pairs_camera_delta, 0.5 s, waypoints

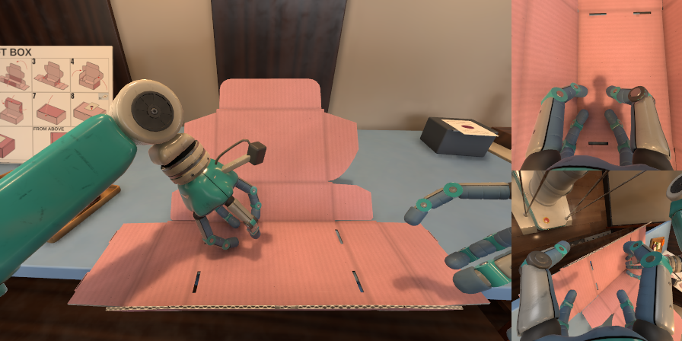R 196 92 208, -68 63 38, -41 -75 51, 98, tips 0 -56 123, 56 0 123, 0 56 123, -56 0 123. L -20 91 356, 51 72 47, 61 9 -79, 41, tips 0 27 123, 26 0 123, 0 -27 123, -26 0 123. Base. Head 2 31. Camera 1127, 0 -85 -52

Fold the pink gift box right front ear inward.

R: position x=-10 y=+19 z=+46 rotation rx=+2.9 ry=-8.4 rz=+8.8 grip=+1 thumb thumb_x=+0 thumb_y=+0 thumb_z=+0 index index_x=+1 index_y=+0 index_z=+0 middle middle_x=+0 middle_y=+0 middle_z=+0 ring ring_x=-1 ring_y=+0 ring_z=+0 | L: position x=-2 y=+12 z=+5 rotation rx=-0.9 ry=+0.1 rz=-0.4 grip=+25 thumb thumb_x=+0 thumb_y=+0 thumb_z=+0 index index_x=+1 index_y=+0 index_z=+0 middle middle_x=+0 middle_y=-25 middle_z=+3 ring ring_x=-33 ring_y=+0 ring_z=+3 | base forward=+0 left=+0 turn_left=+0.0 | head pan=+0.1 tilt=-0.1
